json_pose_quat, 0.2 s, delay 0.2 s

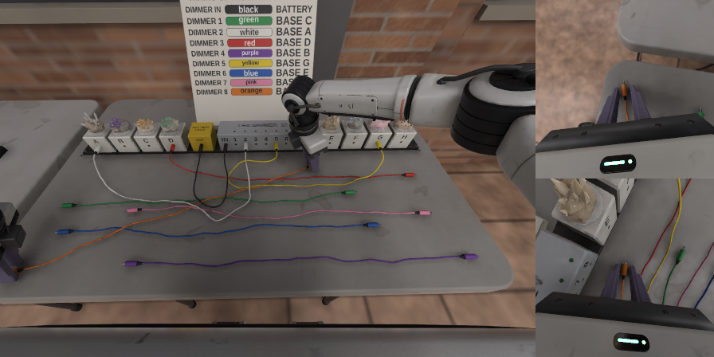R 574 -138 15, 10 -28 -96, -94 -35 0, 22. L 262 566 16, -15 42 -89, 94 34 0, 26. Base. Head 0 53. Camera 144 0 504, 61 0 -79, 0 -100 0
{"right": {"position": [0.574, -0.138, 0.015], "rotation": [0.085, 0.811, -0.566, 0.122], "gripper": 0.022}, "left": {"position": [0.262, 0.566, 0.016], "rotation": [0.188, -0.560, -0.796, -0.131], "gripper": 0.026}, "base": [0.000, 0.000, 0.000], "head": [0.001, 0.919]}

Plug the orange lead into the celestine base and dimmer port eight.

{"right": {"position": [0.574, -0.138, 0.014], "rotation": [0.086, 0.811, -0.566, 0.122], "gripper": 0.000}, "left": {"position": [0.262, 0.567, 0.015], "rotation": [0.189, -0.561, -0.796, -0.130], "gripper": 0.000}, "head": [0.004, 0.919]}
